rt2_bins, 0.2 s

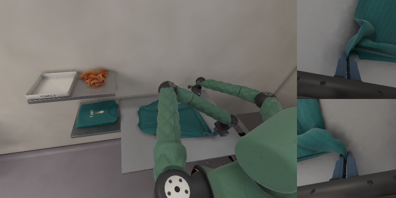R 965 -237 27, -1 14 -99, 100 8 0, 5. L 532 -266 27, 14 14 -98, 99 5 15, 4. Base. Camera -29 343 966, 73 -9 -67, -11 -99 2

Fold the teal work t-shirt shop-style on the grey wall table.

0 128 127 127 129 127 129 209 128 127 126 129 127 128 210 128 128 128
